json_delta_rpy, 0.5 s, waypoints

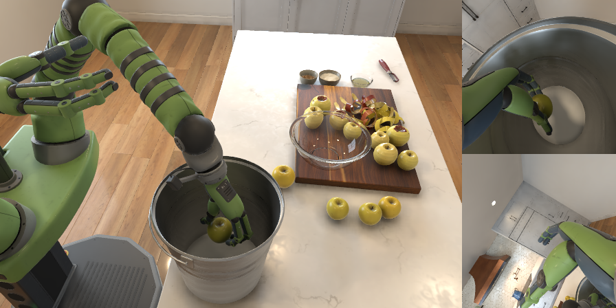R 490 -215 614, 79 61 10, 60 -80 5, 118, tips 15 -28 141, 23 110 144, 6 110 144. L 631 -144 154, -21 7 -98, -88 43 21, 62, tips 15 -2 146, 24 -79 144, 6 -80 144. Camera 743 -626 857, -11 72 -69, 99 14 -2

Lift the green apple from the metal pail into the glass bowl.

{"right": {"position": {"x": 0.1, "y": -0.1, "z": -0.1}}, "left": {"position": {"x": 11.9, "y": 19.5, "z": 156.7}, "rotation": {"roll": -9.2, "pitch": -1.4, "yaw": 12.8}, "grip": 0.40, "thumb": {"thumb_x": 1.0, "thumb_y": -12.0, "thumb_z": 2.0}, "index": {"index_x": -1.2, "index_y": 12.7, "index_z": -2.2}, "middle": {"middle_x": 0.0, "middle_y": 6.8, "middle_z": -1.5}}}
